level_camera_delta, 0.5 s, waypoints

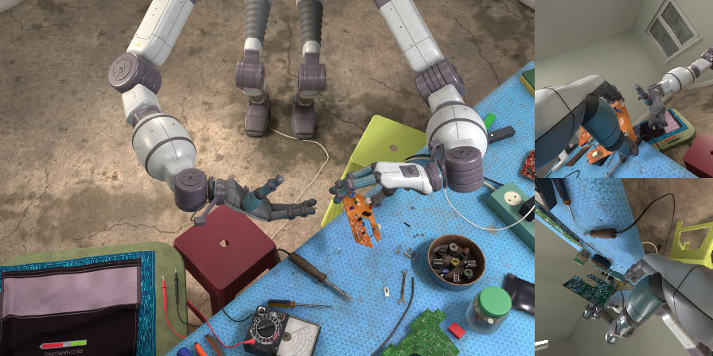R 65 1269 819, 83 -55 -3, 55 84 -2, 119, tips 22 -14 152, 30 130 153, 5 130 155. L 206 1242 792, -68 72 -15, 71 69 13, 99, tips 21 0 154, 30 -121 155, 6 -118 155. Camera 1397, 0 83 56, 100 0 0

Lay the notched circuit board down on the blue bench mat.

R586490455501501500500t500500500i500500500m500500500 L527480531491513523485t502468500i499524502m500509500
